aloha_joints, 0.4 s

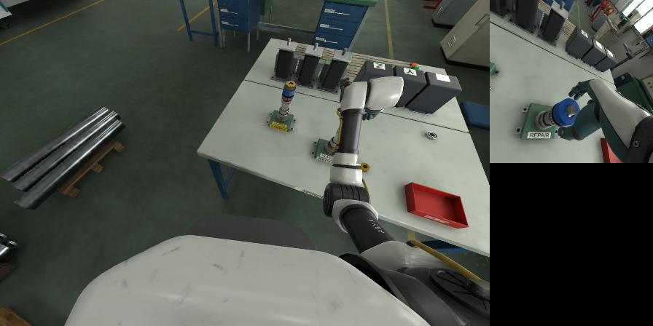R joints 35 12 88 -8 -92 28, 574 -365 220, 0 0 -100, 82 -57 0, 70, tips 15 4 124, 24 89 125, 6 89 125, -10 40 66, -21 39 60. Torso joints 462. Base. Camera 59 3 698, 50 6 -86, 11 -99 0
[0.617, 0.205, 1.540, -0.145, -1.601, 0.488, 0.73, 0.015, 0.004, 0.124, 0.024, 0.089, 0.125, 0.006, 0.089, 0.125, -0.010, 0.040, 0.066, -0.021, 0.039, 0.060, 0.462, 0.000, 0.000, 0.000]

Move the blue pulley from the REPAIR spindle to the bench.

[0.608, 0.203, 1.539, -0.146, -1.589, 0.492, 0.66, 0.015, 0.010, 0.124, 0.024, 0.083, 0.125, 0.006, 0.083, 0.125, -0.010, 0.040, 0.065, -0.021, 0.038, 0.059, 0.462, 0.000, 0.000, 0.000]
